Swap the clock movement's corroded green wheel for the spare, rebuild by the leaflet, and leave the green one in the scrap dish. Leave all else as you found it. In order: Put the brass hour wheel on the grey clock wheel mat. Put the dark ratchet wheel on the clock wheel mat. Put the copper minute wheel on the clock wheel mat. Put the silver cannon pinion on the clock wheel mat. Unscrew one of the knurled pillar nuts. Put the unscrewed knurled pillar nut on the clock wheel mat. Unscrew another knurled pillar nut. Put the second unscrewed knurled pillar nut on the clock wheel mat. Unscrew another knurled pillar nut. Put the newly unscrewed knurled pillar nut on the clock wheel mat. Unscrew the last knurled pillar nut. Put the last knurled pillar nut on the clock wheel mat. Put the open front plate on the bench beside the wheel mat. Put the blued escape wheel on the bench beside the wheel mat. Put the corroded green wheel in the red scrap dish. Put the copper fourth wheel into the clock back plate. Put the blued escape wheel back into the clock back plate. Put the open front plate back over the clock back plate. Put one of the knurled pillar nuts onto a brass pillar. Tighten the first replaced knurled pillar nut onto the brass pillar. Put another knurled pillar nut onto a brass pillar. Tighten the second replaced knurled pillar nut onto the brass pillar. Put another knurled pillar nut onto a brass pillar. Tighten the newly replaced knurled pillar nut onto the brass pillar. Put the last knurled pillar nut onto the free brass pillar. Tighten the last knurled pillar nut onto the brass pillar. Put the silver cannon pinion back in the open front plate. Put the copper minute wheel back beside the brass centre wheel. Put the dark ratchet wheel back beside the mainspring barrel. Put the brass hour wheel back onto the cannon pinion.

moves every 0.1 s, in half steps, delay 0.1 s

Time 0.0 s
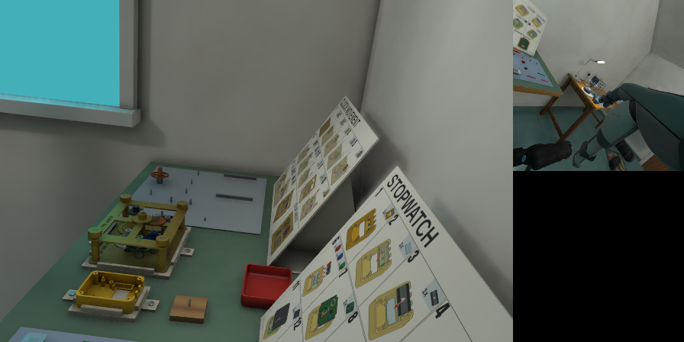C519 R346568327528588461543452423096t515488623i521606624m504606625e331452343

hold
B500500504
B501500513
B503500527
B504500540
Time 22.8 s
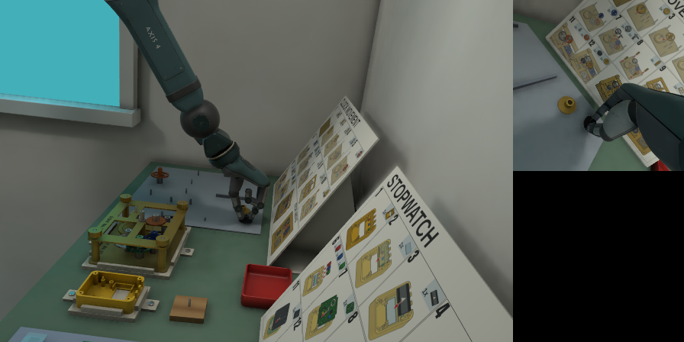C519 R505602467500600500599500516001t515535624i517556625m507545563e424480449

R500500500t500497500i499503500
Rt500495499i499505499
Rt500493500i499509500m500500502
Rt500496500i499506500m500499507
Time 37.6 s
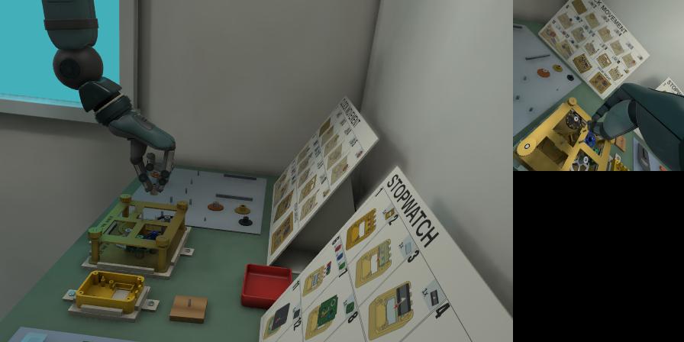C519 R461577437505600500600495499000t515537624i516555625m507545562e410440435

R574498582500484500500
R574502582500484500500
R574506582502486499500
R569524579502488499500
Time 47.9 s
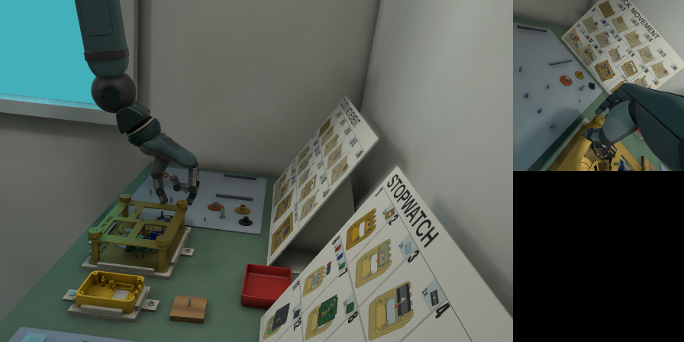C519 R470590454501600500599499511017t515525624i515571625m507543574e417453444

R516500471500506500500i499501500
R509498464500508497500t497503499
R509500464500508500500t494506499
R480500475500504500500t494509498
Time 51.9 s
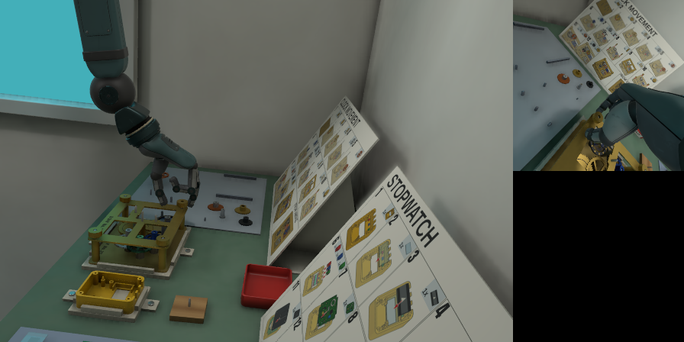C519 R468590452500600500599500510020t514525624i514576626m507543574e416452443

R548500488500504500500i500497500
R516500471500508500500i499500500
R509498464500508500500i499502500
R510500463499508498500t494506499
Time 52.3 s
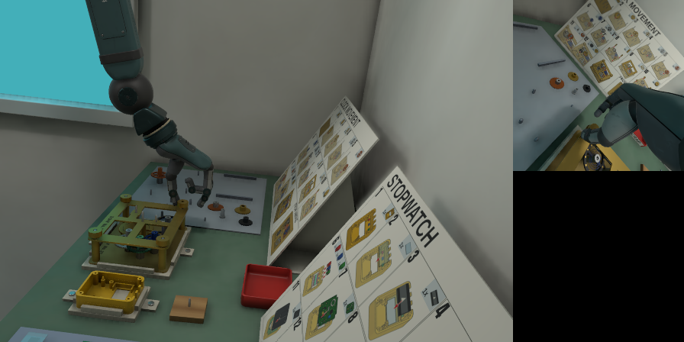C519 R475590451499600500600501509021t520520625i515568625m507543574e417454442

R478500476t496508499i500501500
R439500494500500500500
R451498513500496500500t500501500
R484500529500494500500t501499500
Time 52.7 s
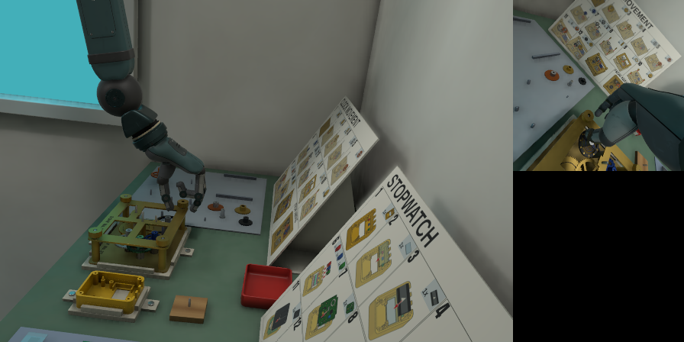C519 R470590446500600500600500506016t514526624i515569625m507543574e417452439

R494502536500492500500
R490502537500492500500t501499500i501494499
R522500526i502491499
R557500508i502491499
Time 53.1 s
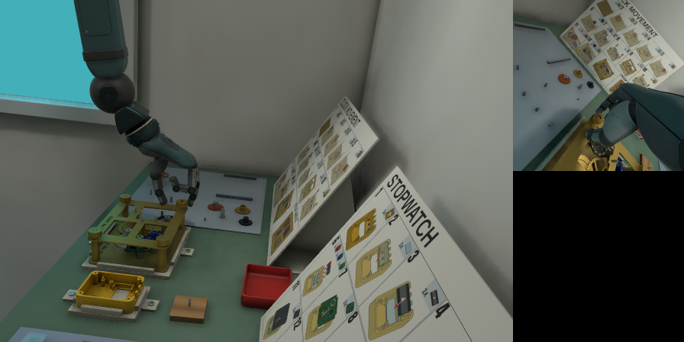C519 R468590453501600500599499511019t514525624i514575626m507543574e416452443

R548502488500504503500i501497500
R516500471500506500500i499501500
R508496463499508498500
R510498463500508500500t496506499
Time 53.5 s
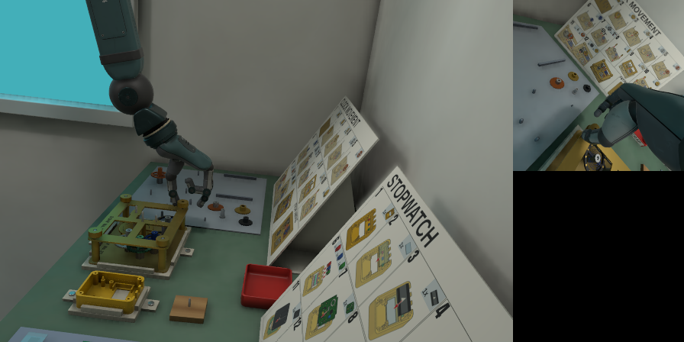C519 R475590452499600500600501510020t518520625i516567625m507543574e417454442

R478502476t499507499
R439500494t500505500
R452498512499496498500t500501500
R484500529500492500500t500499500
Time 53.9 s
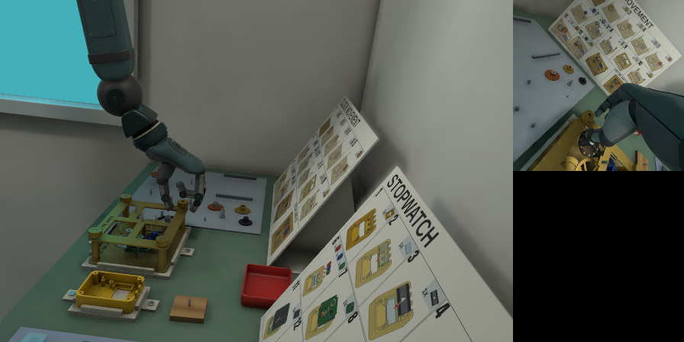C519 R472590446499600500600501505016t514525624i515569625m507543574e417452439

R494502536500492500500
R491502539500492500500t501499500i502494500
R522500526i502491499
R557500508501500502500i501491499
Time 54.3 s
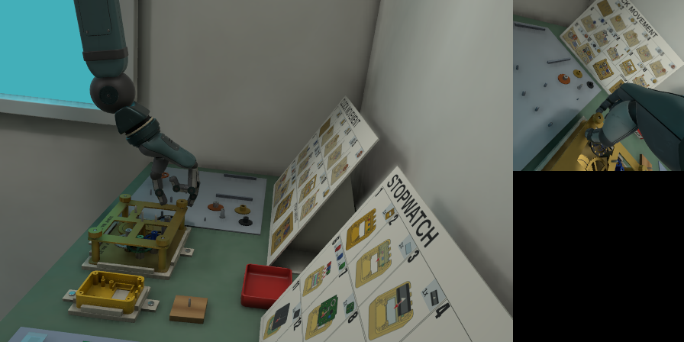C519 R468590453501600500599499511019t515525624i514575626m507543574e416452443

R547502486501504502500i500497500
R516500471500506500500i500501500
R509498464499508498500t497502500
R510498463499508498500t495506499
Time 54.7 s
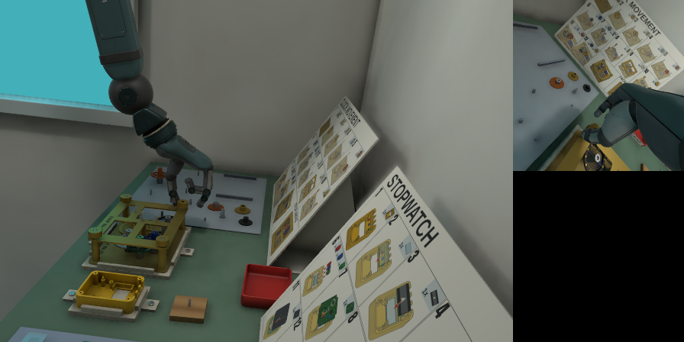C519 R475590452499600500600501509019t519521625i516567625m507543574e417454442

R478500476500504500500t497508499
R439500494
R451498513500496500500t500501500
R487500527500494500500t501499500
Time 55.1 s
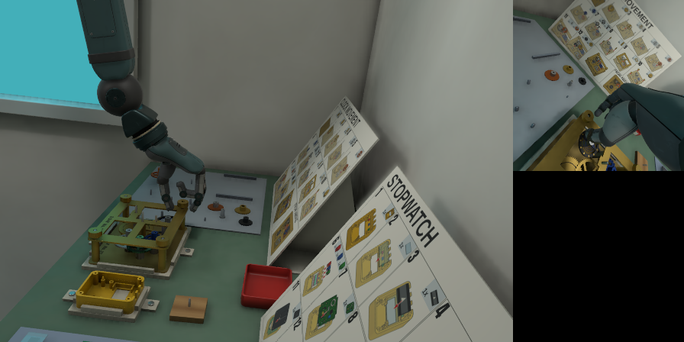C519 R470590446500600500600500506015t514526624i516569625m507543574e417452439

R516502523i500499500
R523502511i501495500
R515498504
R507496500i500499500
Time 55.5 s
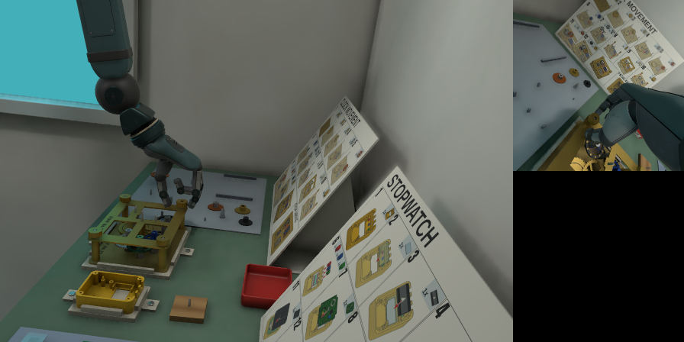C519 R471590450500600500600500508017t514525624i515571625m507543574e417453441

hold
hold
Rt501504500i500495500
hold
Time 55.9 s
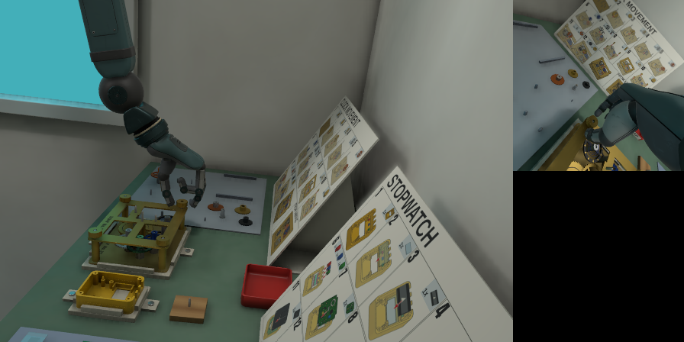C519 R472589450500600500600500508016t515525624i515569625m507543574e417453441

Ri500495500
Rt500503501i500495500
Rt500503500i500495500
Rt500504500i500494500
